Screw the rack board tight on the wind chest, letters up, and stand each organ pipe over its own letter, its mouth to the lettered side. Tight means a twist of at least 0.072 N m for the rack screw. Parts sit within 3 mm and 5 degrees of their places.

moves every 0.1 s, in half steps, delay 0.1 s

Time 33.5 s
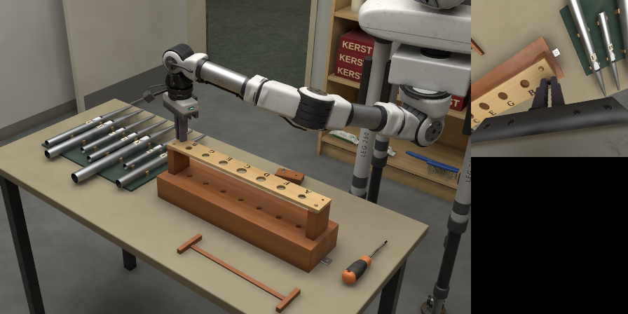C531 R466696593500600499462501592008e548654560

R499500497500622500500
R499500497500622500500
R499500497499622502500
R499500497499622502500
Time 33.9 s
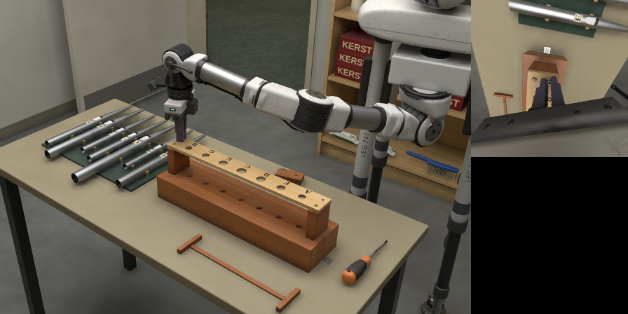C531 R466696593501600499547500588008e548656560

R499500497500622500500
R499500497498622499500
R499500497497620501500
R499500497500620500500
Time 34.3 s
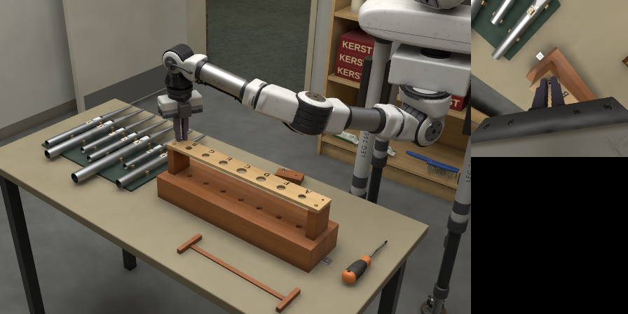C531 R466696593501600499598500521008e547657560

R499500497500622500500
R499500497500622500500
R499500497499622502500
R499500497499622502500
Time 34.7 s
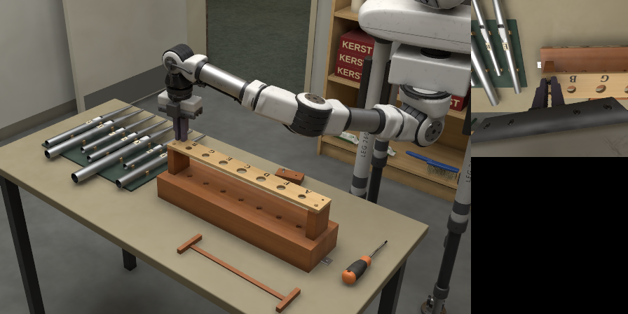C531 R466696593501600499579499438008e547658560

R499500497497622501500
R499500497498620499500
R499500497498614499500
R499500497500574500500
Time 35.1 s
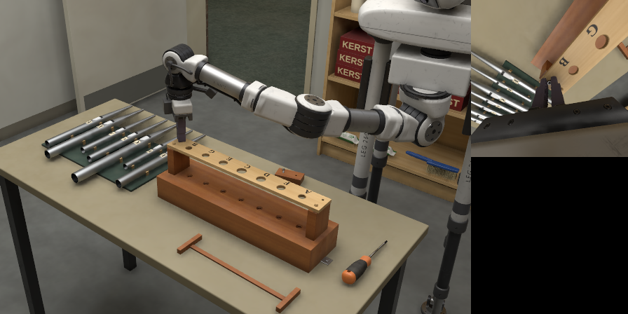C531 R466697593501600499504499400008e547659560

hold
hold
hold
R499500497499500502510
R499500497499500502507
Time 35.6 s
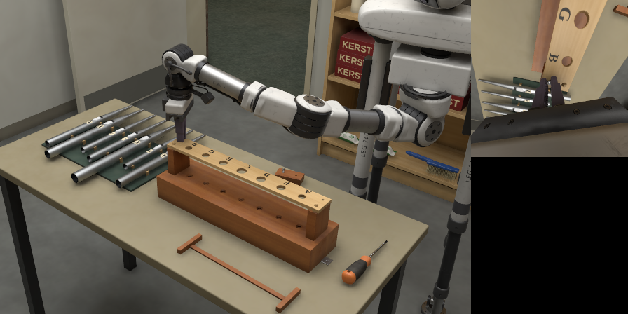C531 R466697593501600499481500402008e547659560

hold
hold
hold
hold
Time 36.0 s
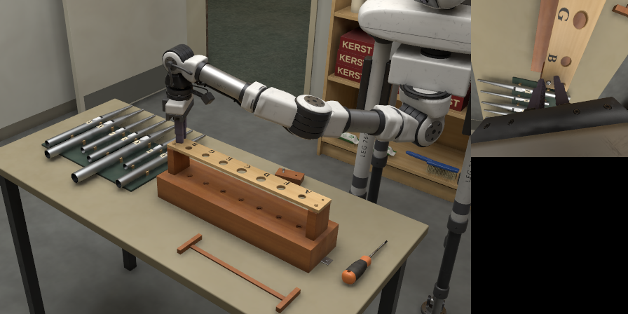C531 R466697593500600499481499402015e547659560

R500500500500474500500
R500500500500428500500
R500500500500394500500
R500500500500382500500
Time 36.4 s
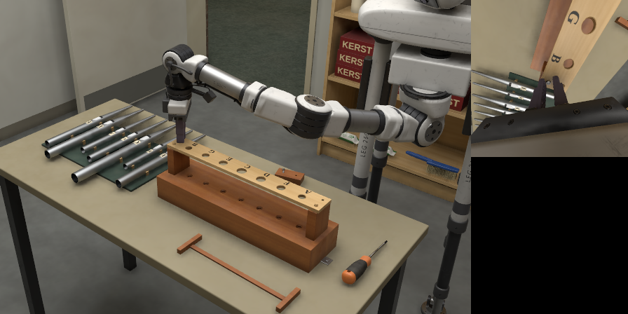C531 R466697593500600499515499401015e547658560

R500500500500378500500
R500500500500378500500e499500502
R500500500502380501500
R500502500502380501500
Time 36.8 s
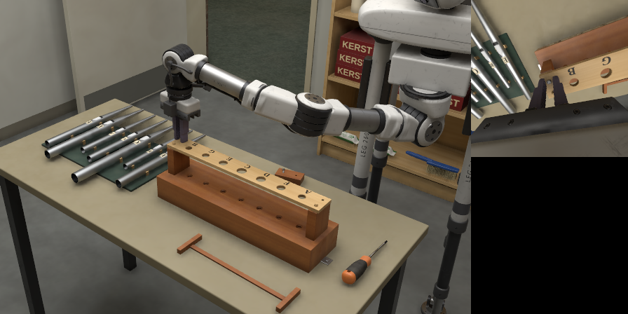C531 R466696593500600498585499448015e547658560

R500500500500380500500
R502500501500380500500
R500500500502380501500
R500500500502380501500
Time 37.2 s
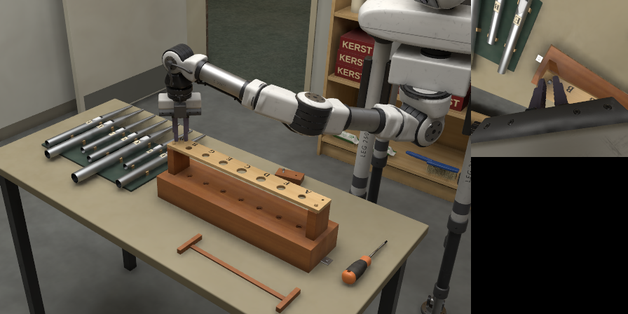C531 R466697593500600498595500532015e547657560

R500500500500378500500
R500500500500378500500
R500500500500380500500
R500500500502380501500
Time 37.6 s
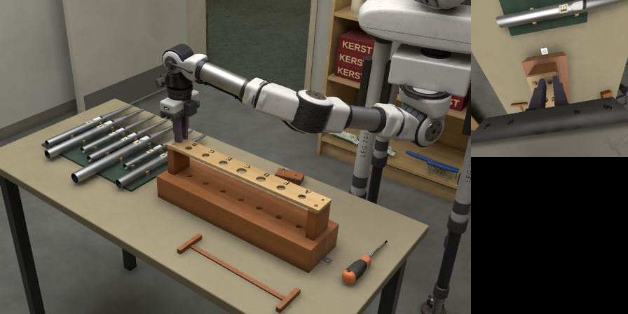C531 R466697593500600499536501593015e548655560

R499500502500380500500
R500500500500380500500
R500500500500380500500e500500500
R501500498500380500500
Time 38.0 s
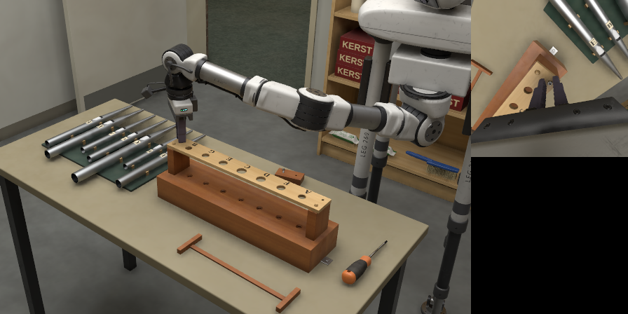C531 R466697593501600499452501588015e548654560

R500502500500380500500
R499500502500378500500
R500500500500378500500
R500500500500380500500
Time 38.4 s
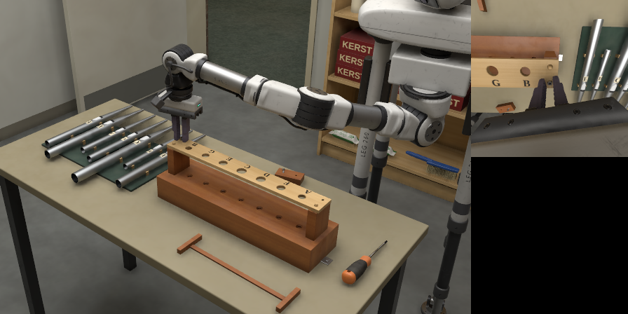C531 R466697593501600499402501519015e548653561

R500500500500380500500
R500500500500380500500
R500500500500406500485
R500500500500452500500
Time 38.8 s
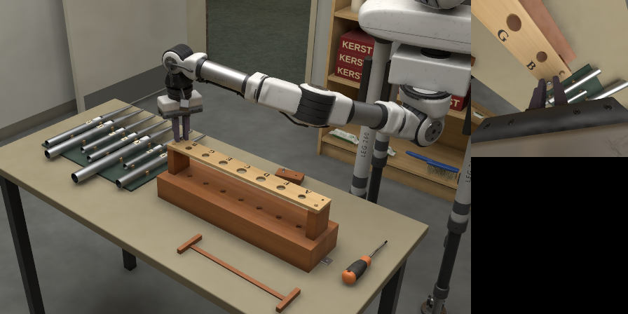C531 R466696593500600499421500438015e549651561

hold
hold
hold
hold
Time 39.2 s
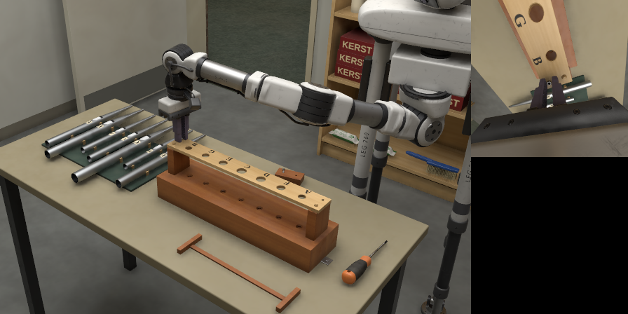C531 R467697593501600499429500429008e549650561

hold
hold
R498500499499526502500
R498502499499572502500
R498502499500606500500
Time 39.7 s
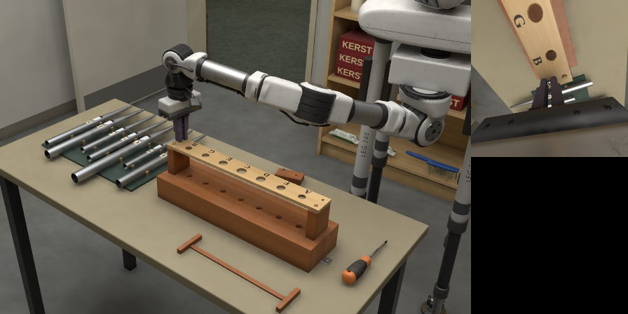C531 R467697593500600499421500439008e549651561

R498502499500620500500
R498502499500622500500
R498502499500622500500
R499502497499620502500
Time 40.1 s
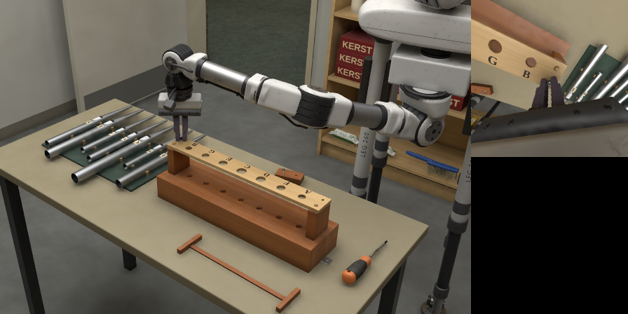C531 R466697593501600499402501520008e548653561

R499502497499620502500
R499502497500620500500
R499502497500620500500
R499502497500620500500
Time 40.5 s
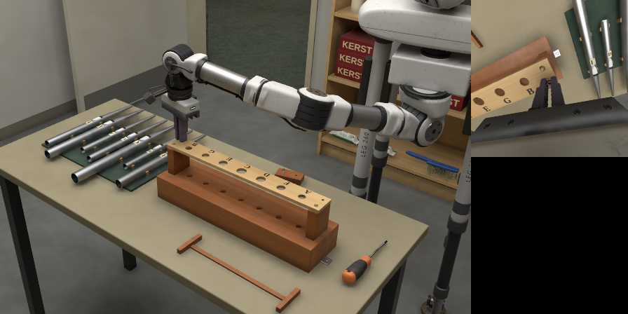C531 R466697593501600499444501583008e548654560

R499502497499620502500
R499502497499620502500
R499502497500620500500
R499502497498620499500
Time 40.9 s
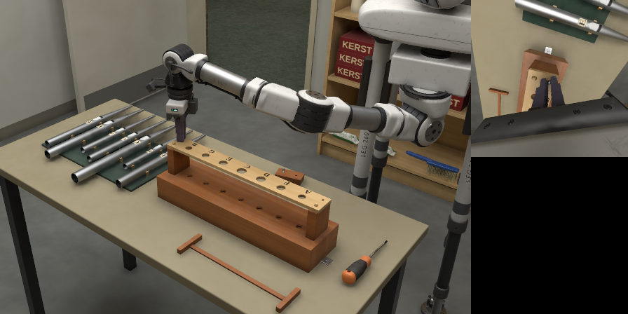C531 R466697593500600499537501593008e548656560

R499502497497620501500
R500502496500622500500
R500502496500622500500
R500502496500620500500
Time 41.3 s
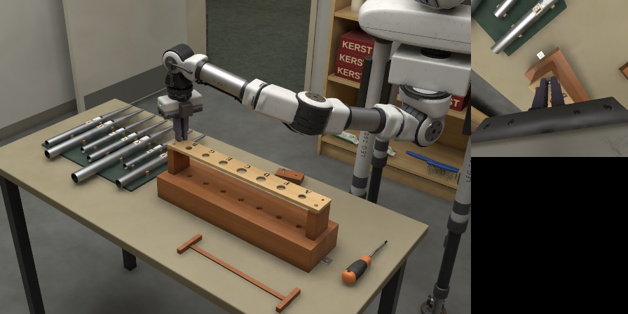C531 R466697594501600499595500530008e547657560

R500502496497620501500
R500502496497620501500
R500502496500620500500
R499502497500620500500
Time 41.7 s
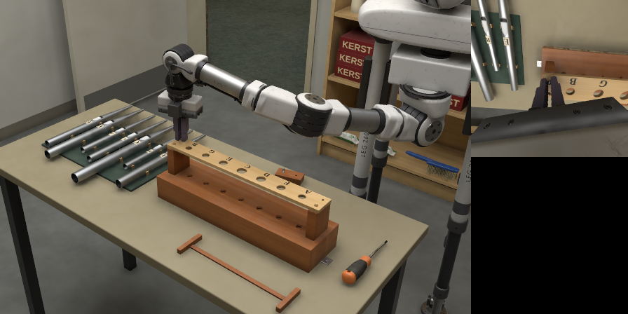C531 R467697594500600499585499447008e547658560

R499502497500620500500
R499502497499620502500
R497504497499620502500
R497504497500594500500
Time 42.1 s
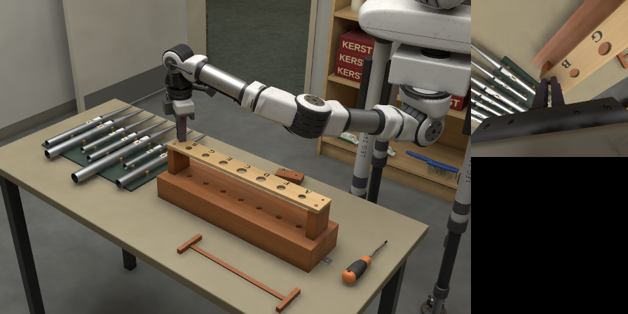C531 R467697593500600499514499401008e547659560

R497504497500548500500
R499504497499514502500
hold
hold
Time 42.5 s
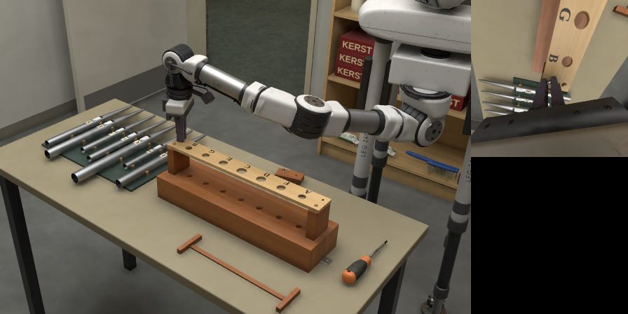C531 R467697593500600499481499402008e547659560

hold
R500500500500500500500
hold
hold
hold
R500500500500500500510
R500500500500500500507
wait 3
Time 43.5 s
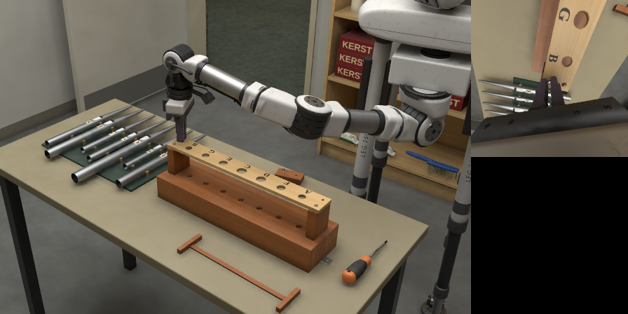C531 R467697593500600499481499402015e547659560

hold
R500502500500480500500
R499502497500436500500
R499502497500398500500
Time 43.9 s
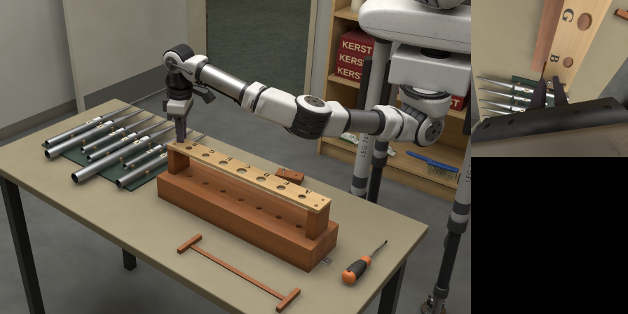C531 R466697593500600499500499400015e547659560

R498504499500382500500
R500504500500380500500
R499504502500380500500
R498504499502378501500
